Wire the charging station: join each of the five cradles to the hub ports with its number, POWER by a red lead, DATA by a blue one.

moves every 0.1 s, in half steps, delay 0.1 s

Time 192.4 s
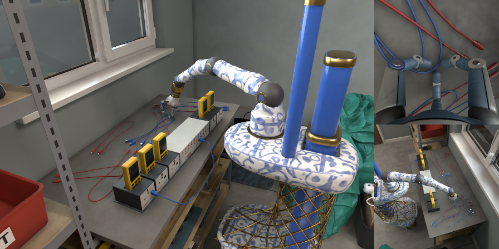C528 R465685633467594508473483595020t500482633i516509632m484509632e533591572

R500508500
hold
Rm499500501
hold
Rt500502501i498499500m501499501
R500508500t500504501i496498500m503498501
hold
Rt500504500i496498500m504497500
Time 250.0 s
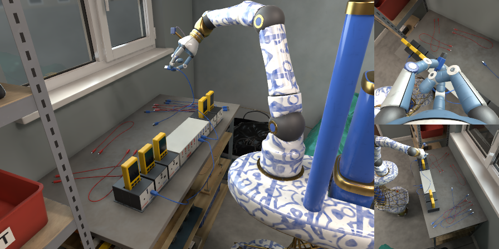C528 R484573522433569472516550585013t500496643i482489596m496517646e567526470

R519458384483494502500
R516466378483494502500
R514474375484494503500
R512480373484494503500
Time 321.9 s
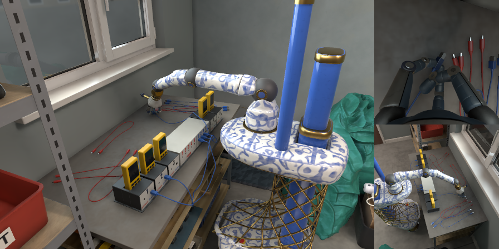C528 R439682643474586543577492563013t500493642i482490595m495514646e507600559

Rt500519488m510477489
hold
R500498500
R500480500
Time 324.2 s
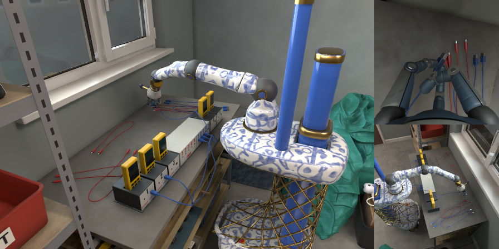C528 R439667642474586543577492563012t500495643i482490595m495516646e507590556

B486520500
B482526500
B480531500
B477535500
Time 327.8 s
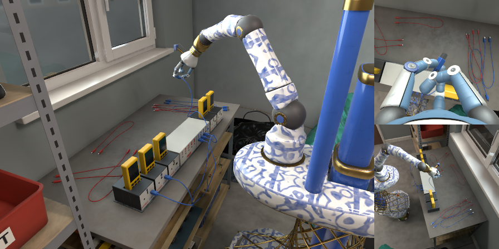C528 R487598579437576515557533575012t500495643i482490595m495516646e560533495

R515426395488488508500
R508432390488488508500
R506436387488490508500
R504440385488490508500
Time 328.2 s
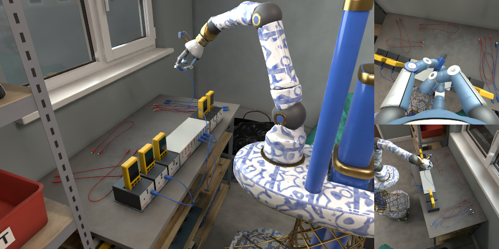C528 R490582555431572504549543576012t500495643i482490595m495516646e571524479

R505444383487488506500
R502448382488488505500
R502450380488488505500
R501454378488488505500
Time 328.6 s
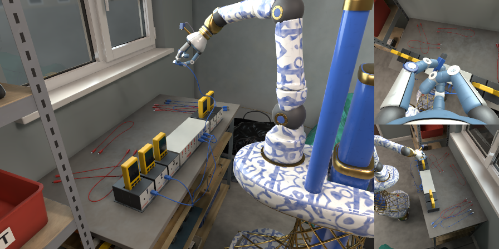C528 R490570530427568494541550576012t500495643i482490595m495516646e582520465

R501458378487490506500
R501462375485490505500
R501464375485488505500
R501468375485486505500
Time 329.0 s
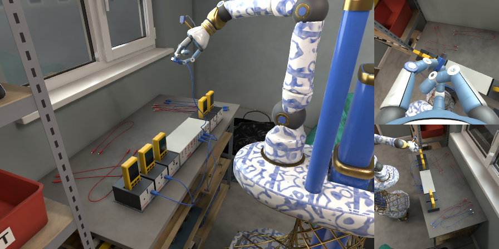C528 R490562503425564483533559574012t500495643i482490595m495516646e593520453

R500472374485486505500
R500478374484486503500
R500486374483486504500
R498504375480484504500
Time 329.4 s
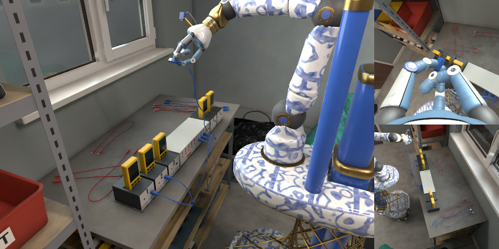C528 R490556475425559469523567571012t500495643i482490595m495516646e603522446

R497528384475482505500
R494570423473480505500
R493606467473480505500
R492622507476484502500
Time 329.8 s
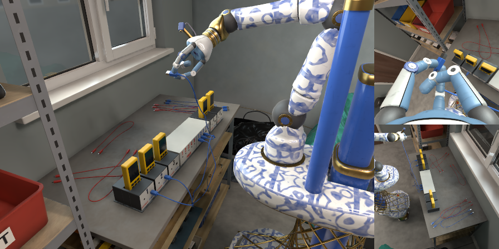C528 R489567454428549450512579560012t500495642i482490595m495516646e602522449

R495626528480488501500
R499624538483492502500
R499624545483494502500
R502624546486496502500
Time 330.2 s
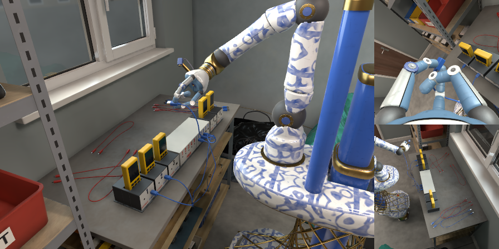C528 R489594459432539438506587548012t500495643i482490595m495516646e579520464

R504624544487500503500
R510622542488502505500
R515624539490506503500
R518624537490508503500
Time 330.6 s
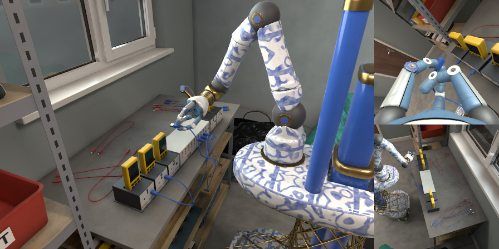C528 R490620469431530434503592539012t500495643i482490595m495516646e553532485

R520624533491510505500
R523626530491514505500
R526624528490516503500
R528616523491514502500
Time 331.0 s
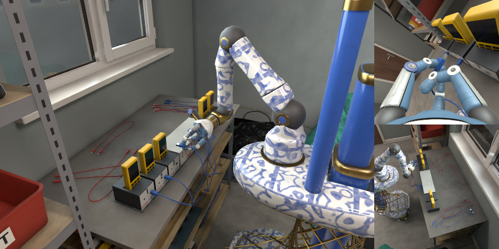C528 R494647476425522438502595531012t500495643i482490595m495516646e537557508

R527606522493514504500e475626569
R521584516494512502500
R513562512496510501500
R498536513
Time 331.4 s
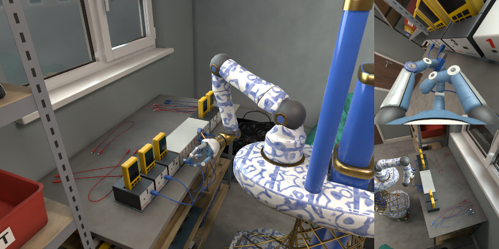C528 R499668481419516444502597525012t500495643i482490595m495516646e534581520

R482518513
R479506510
R485500507
R491498505
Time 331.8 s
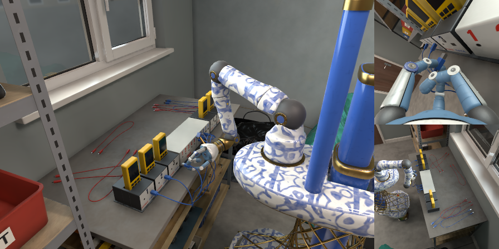C528 R496672483418516445502597525012t500495643i482490595m495516646e533582520

hold
hold
hold
R503478485509494495500
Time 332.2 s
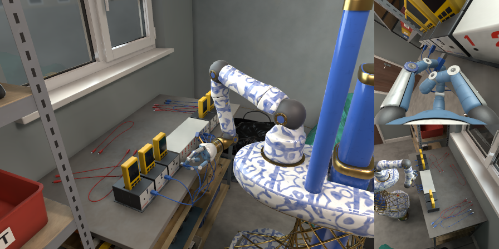C528 R495672483418516445502597525012t500495643i482490595m495516646e533582520

R503452466521486490500
R503428448531478484500
R503410436540474479500
R503400426544470481500
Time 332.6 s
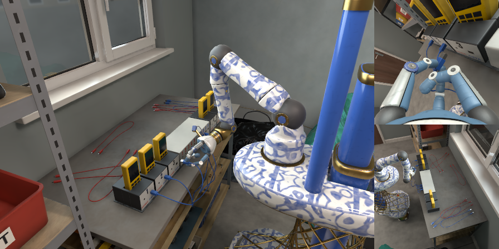C528 R496658473429537440508588546012t500495642i482490595m495516646e534554502

R500396421545468485500
R496398416543470492500
R494402413541472499500
R491404410538472504500
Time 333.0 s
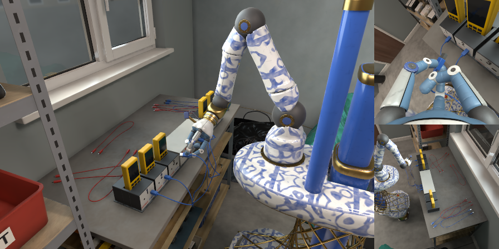C528 R496637455445562443500568573012t500495643i482490595m495516646e559526470

R488406410538472507500
R488406410539472509500
R490408408536472508500
R490408408536472508500
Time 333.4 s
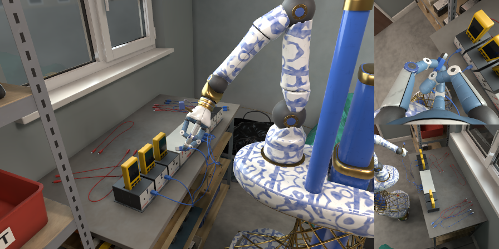C528 R494617435452574453480543588012t500495643i482490595m495516646e586520458

R490408408536472508500
R490410408535472507500
R490414411535474507500
R491426426531478505500
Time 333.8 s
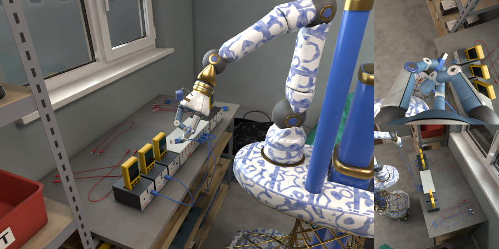C528 R492598416456583466460516590012t500495642i482490595m495516646e594520454

R495442441525482505500
R495458457517486504500
R495470470511490504500
R498482483
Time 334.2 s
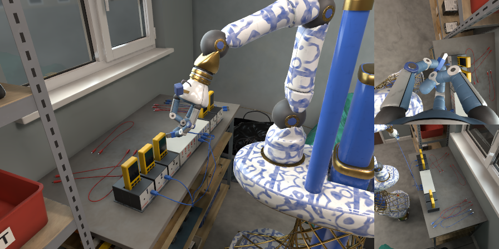C528 R491588406457586474450501587012t500496642i482490595m496517646e591520453

hold
R500500500500500500500
hold
hold
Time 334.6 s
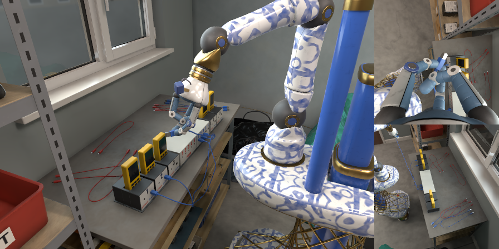C528 R491587405457586474449501586012t500496642i482490595m496517646e591520453

hold
hold
hold
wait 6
R503524492495500497500
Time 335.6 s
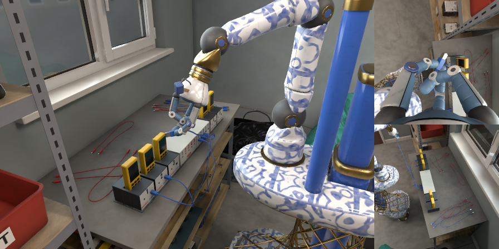C528 R491587405457586474449501586012t500496642i482490595m496517646e591520453

R508552485488502492500
R513582478482502489500
R519602473478502487500
R519616470477502485500
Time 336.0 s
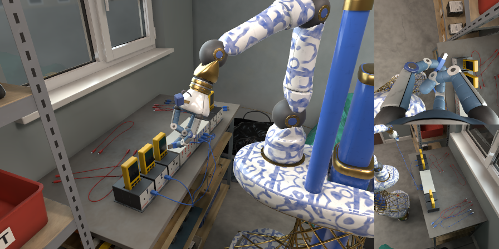C528 R493601401462586466451512586012t500496642i482490595m496517646e585520454

R519620470474504485500
R519622473471504485500
R516622481473504487500
R504610502473508487500e371538555
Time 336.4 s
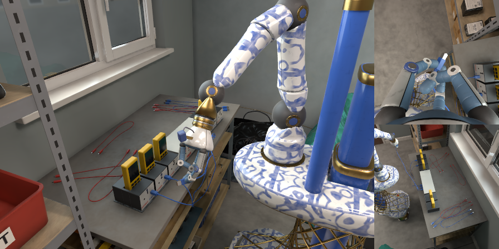C528 R497627394470581450455534583012t500496642i482490595m496517646e565523456

R499594520471510488500e375550573
R491580542468512488500e394556567
R480572575465516487500
R474560604463520487500
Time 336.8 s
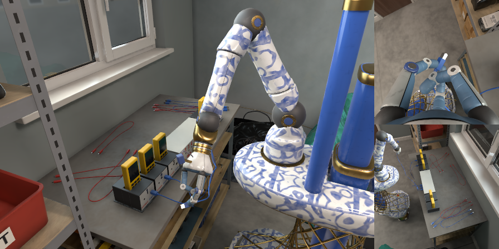C528 R497648400474572436466556576012t500496642i482490595m496517646e541535471

R478544622462524490500
R489534625467528492500
R498532626468532493500
R505532625469534495500
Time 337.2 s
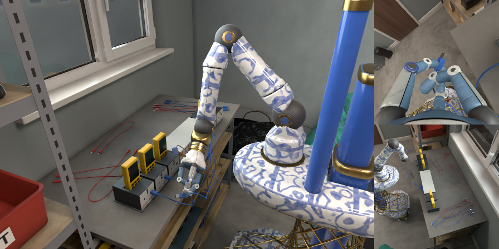C528 R493657426465555424484576563012t500496642i482490595m496517646e536548495

R510530626470538496500
R516530623470540499500
R519534623470540502500
R519534618470540505500
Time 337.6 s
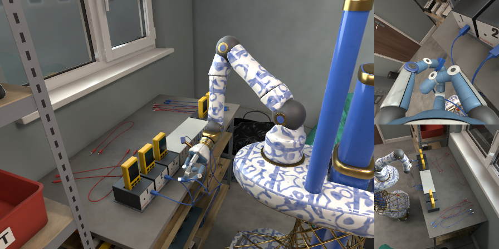C528 R495663453444538426501589545012t500496642i482490595m496517646e543563517

R520534609471538506500
R518532595477534507500
R514526575481528506500
R503518553487518503500
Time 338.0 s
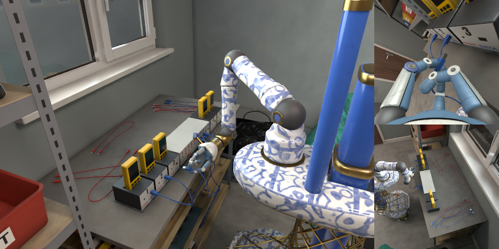C528 R499670476424521438506597525012t500496642i482490595m496517646e554579532

R489512530494508502500
R479508515
R479504510
R485500507502502499500
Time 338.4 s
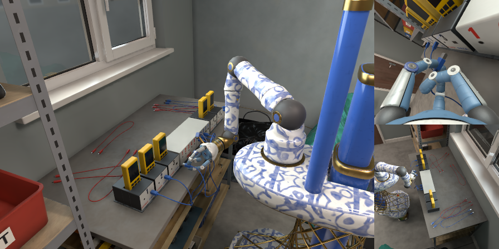C528 R497672483420517442506598520012t500496642i482490595m496517646e554582533

hold
hold
hold
hold
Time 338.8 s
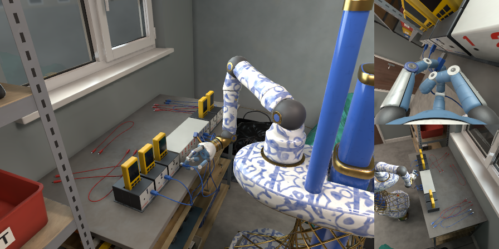C528 R495672483420518443507598521012t500496642i482490595m496517646e554581533

hold
R494506502501502502500
R491510505504506502500
R490508506504506502500
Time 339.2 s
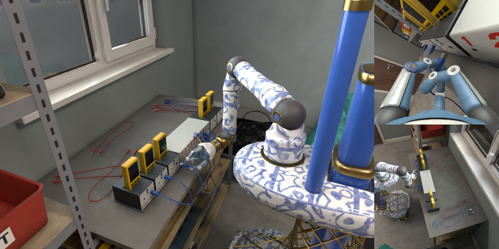C528 R494673484419518444506597522012t500496642i482490595m496517646e554583533

R490502506
R493500504
R494500502
hold
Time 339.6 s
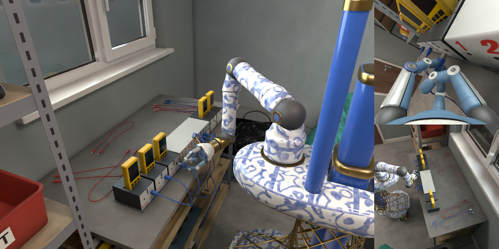C528 R492674485418518446506597523012t500496642i482490595m496517646e553583533

hold
R500498500
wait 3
R498500501500498500500
R494498502
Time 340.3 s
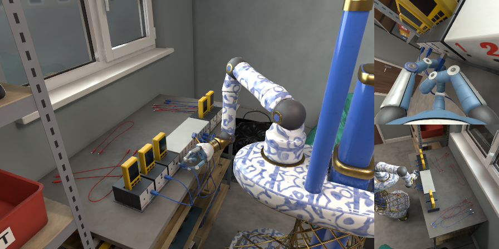C528 R492673485418518445506597523012t500496642i482490595m496517646e553583533

R493498504
R494500502
R494500502
R493500504
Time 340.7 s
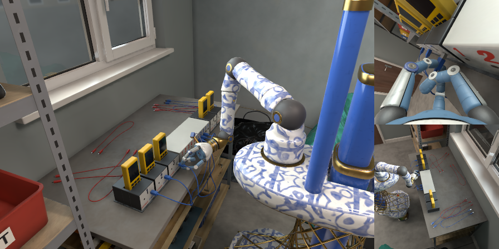C528 R491673486419518445506597523012t500496642i482490595m496517646e552583532

hold
hold
hold
R497500503503500503500
R493500504504498505500
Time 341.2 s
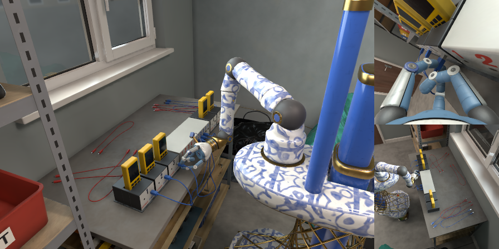C528 R490673486419518445505597523012t500496642i482490595m496517646e552583532

R491500505505498503500
R491500505507500505500
R493500504507500505500
R491500502505500503500
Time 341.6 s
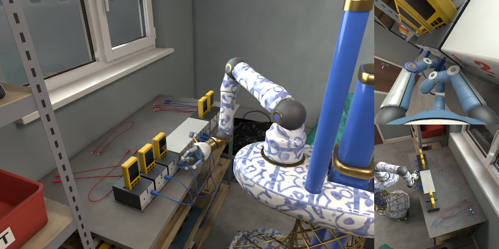C528 R489673487419518445502596528012t500496642i482490595m495517646e552583532

R490500503505500503500
R490500503504500505500
hold
hold
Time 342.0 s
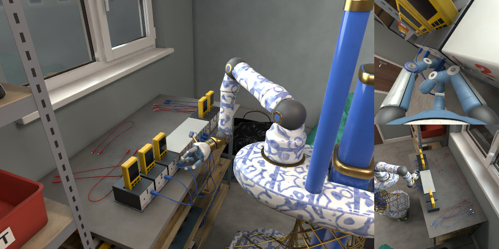C528 R489673487419518445500595530012t500496642i482490595m494517646e552583532

hold
R491500505503500500500
hold
R488498505504502502500
hold
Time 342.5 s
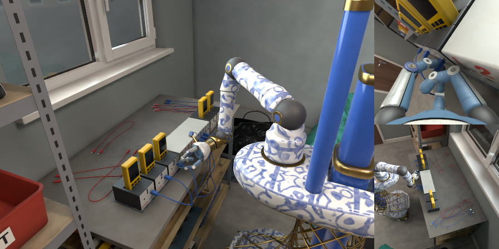C528 R488673487419518445500595531012t500496642i482490595m494517646e552583532

R491500502501500502500
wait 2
R491500502
hold
R491500502
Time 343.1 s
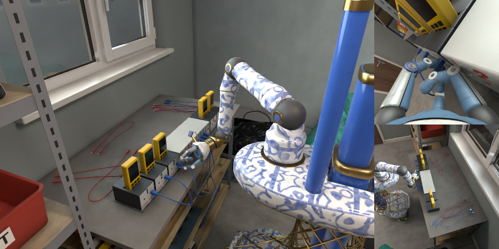C528 R488673487419518445500595532012t500496642i482490595m494517646e552583532

R491500502499500498500
R496498501489502494500
R500498500482504489500
R500498500488504492500
hold
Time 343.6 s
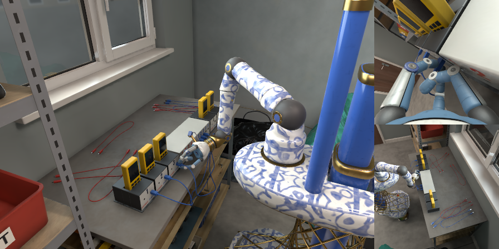C528 R488673487419518445506597524012t500496642i482490595m494517646e552582532

hold
Rt500488500m494503500
Rm491503500
Rt500487501m486495500
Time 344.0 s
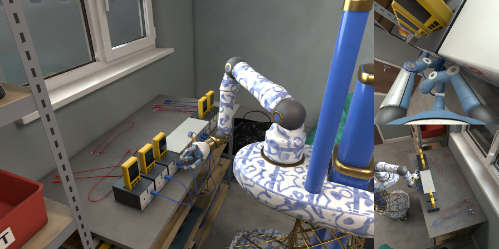C528 R488673487418518445506597523019t500489641i482490595m491519646e552582532

Rt500487500m484491500
Rt500486501m489489500
Rt500484501m497487500
Rt500482501m508492500
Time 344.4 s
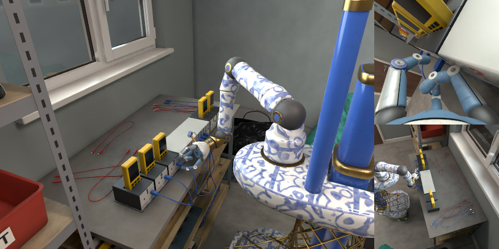C528 R488673487418518445506597523033t500472643i482490595m476508646e552582532

Rt500487501m513503501
Rm516509501
Rm518508499
Rm521505495
